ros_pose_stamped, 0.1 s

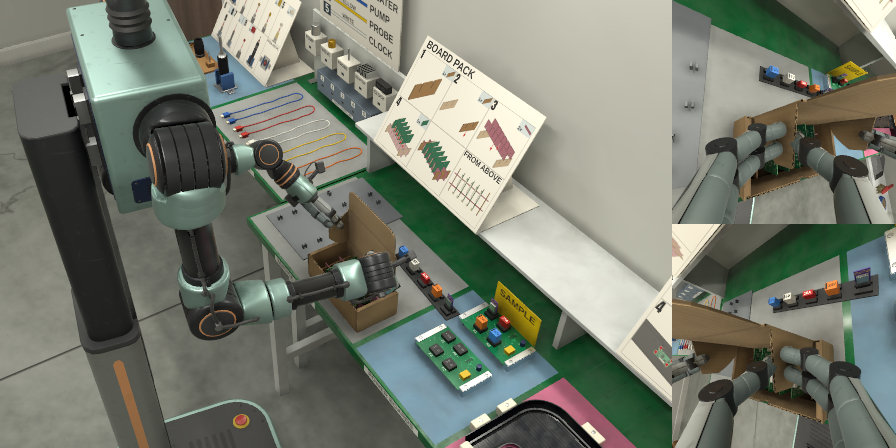R 470 -86 151, 37 61 -71, 24 -79 -56, 2, tips 0 -14 147, 12 4 144, -12 7 146. L 435 107 150, 56 -44 -70, 6 -82 56, 3, tips 0 13 147, 12 -6 144, -12 -8 146. Base. Camera -52 -1138 1341, 27 69 -67, 93 -37 0
right_pose: {position: {x: 0.4696, y: -0.0862, z: 0.1506}, orientation: {x: -0.922, y: -0.054, z: -0.217, w: 0.317}}
right_gripper: {position: 0.0022}
right_thumb: {thumb_x: 0.0000, thumb_y: -0.0135, thumb_z: 0.1467}
right_index: {index_x: 0.0115, index_y: 0.0045, index_z: 0.1439}
right_middle: {middle_x: -0.0115, middle_y: 0.0070, middle_z: 0.1460}
left_pose: {position: {x: 0.4347, y: 0.1072, z: 0.1499}, orientation: {x: 0.915, y: 0.112, z: 0.274, w: 0.274}}
left_gripper: {position: 0.0025}
left_thumb: {thumb_x: 0.0000, thumb_y: 0.0126, thumb_z: 0.1467}
left_index: {index_x: 0.0115, index_y: -0.0058, index_z: 0.1441}
left_middle: {middle_x: -0.0115, middle_y: -0.0083, middle_z: 0.1461}
base: {forward: 0.0000, left: 0.0000, turn_left: 0.000}

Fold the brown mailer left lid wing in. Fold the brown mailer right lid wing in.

right_pose: {position: {x: 0.4622, y: -0.0829, z: 0.1422}, orientation: {x: -0.917, y: -0.057, z: -0.211, w: 0.333}}
right_gripper: {position: 0.0000}
right_thumb: {thumb_x: 0.0000, thumb_y: 0.0148, thumb_z: 0.1309}
right_index: {index_x: 0.0115, index_y: -0.0113, index_z: 0.1373}
right_middle: {middle_x: -0.0115, middle_y: -0.0123, middle_z: 0.1365}
left_pose: {position: {x: 0.4282, y: 0.1009, z: 0.1415}, orientation: {x: 0.912, y: 0.108, z: 0.270, w: 0.289}}
left_gripper: {position: 0.0000}
left_thumb: {thumb_x: 0.0000, thumb_y: -0.0159, thumb_z: 0.1305}
left_index: {index_x: 0.0115, index_y: 0.0109, index_z: 0.1372}
left_middle: {middle_x: -0.0115, middle_y: 0.0106, middle_z: 0.1367}
base: {forward: 0.0000, left: -0.0001, turn_left: 0.000}
